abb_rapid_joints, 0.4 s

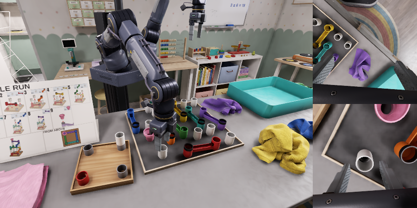R joints 21 63 -11 54 -10 57 -21, 563 -447 862, 0 0 -100, -1 100 0, 52. L joints -27 25 -4 85 -17 80 28, 431 99 1178, 0 0 -100, 0 100 0, 110. Torso joints 591. Base. Camera 795 -842 1298, -48 72 -50, 83 56 1
T_ROB_R: MoveAbsJ [21.2,62.8,-11.0,53.6,-10.2,56.6,-20.9], vmax, fine, tool0;
T_ROB_R: g_MoveTo 52.4;
T_ROB_L: MoveAbsJ [-27.2,24.8,-3.7,85.4,-16.6,79.5,28.3], vmax, fine, tool0;
T_ROB_L: g_MoveTo 110.0;
Set_torso [590.5];
Set_base [0.0,0.0,0.0];

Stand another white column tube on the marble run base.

T_ROB_R: MoveAbsJ [21.6,63.9,-10.9,53.2,-10.2,55.7,-20.9], vmax, fine, tool0;
T_ROB_L: MoveAbsJ [-27.2,24.9,-3.7,85.3,-16.6,79.6,28.3], vmax, fine, tool0;
